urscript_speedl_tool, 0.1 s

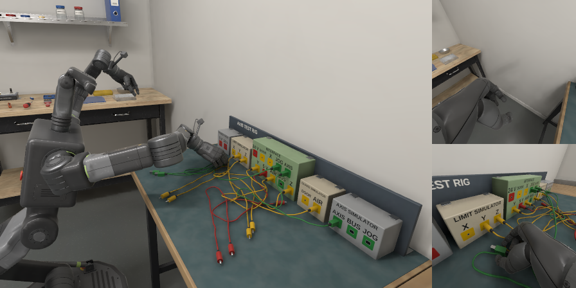R 39 516 1136, 40 81 42, 81 -9 -58, 12, tips 17 28 124, 15 67 125, 6 44 74, -9 40 66, -21 39 60. L -403 260 1410, 48 88 -6, -12 -1 -99, 14, tips 15 -26 125, 15 -67 125, 6 -43 74, -10 -40 66, -21 -39 60. Base. Camera 531, 1 35 94, 100 -2 0

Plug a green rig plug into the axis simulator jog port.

speedl(in_tool([0.000, 0.000, 0.000, 0.00, 0.00, 0.00]), a=5) # right
rq_move(240) # right
set_thumb([0.000, 0.011, 0.000]) # right
set_index([0.000, -0.017, 0.000]) # right
set_middle([0.000, 0.000, 0.000]) # right
set_ring([0.000, 0.000, 0.000]) # right
set_little([0.000, 0.000, 0.000]) # right
speedl(in_tool([0.000, 0.000, 0.000, 0.00, 0.00, 0.00]), a=5) # left
rq_move(218) # left
set_thumb([0.000, 0.000, 0.000]) # left
set_index([0.000, 0.000, 0.000]) # left
set_middle([0.000, 0.000, 0.000]) # left
set_ring([0.000, 0.000, 0.000]) # left
set_little([0.000, 0.000, 0.000]) # left
set_base([0.000, 0.000, 0.00])
